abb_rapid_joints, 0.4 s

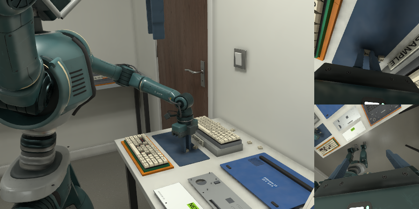R joints 161 49 -121 101 -43 109 -133, 330 -254 552, 0 0 -100, 0 -100 0, 110. L joints 54 44 -77 84 -114 74 -15, 474 262 16, 0 0 -100, 82 57 0, 17. Torso joints 472. Base. Camera 276 -852 599, 8 94 -32, 99 -10 -6
T_ROB_R: MoveAbsJ [161.1,48.6,-120.8,100.7,-42.7,108.6,-132.7], vmax, fine, tool0;
T_ROB_R: g_MoveTo 110.0;
T_ROB_L: MoveAbsJ [53.7,44.5,-76.9,84.1,-114.4,74.5,-15.1], vmax, fine, tool0;
T_ROB_L: g_MoveTo 16.5;
Set_torso [472.0];
Set_base [0.0,0.0,0.0];

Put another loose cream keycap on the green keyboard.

T_ROB_R: MoveAbsJ [161.1,48.6,-120.8,100.7,-42.7,108.7,-132.6], vmax, fine, tool0;
T_ROB_L: MoveAbsJ [54.3,47.7,-74.9,90.0,-113.7,78.0,-4.0], vmax, fine, tool0;
T_ROB_L: g_MoveTo 8.7;
Set_base [0.1,0.0,0.0];
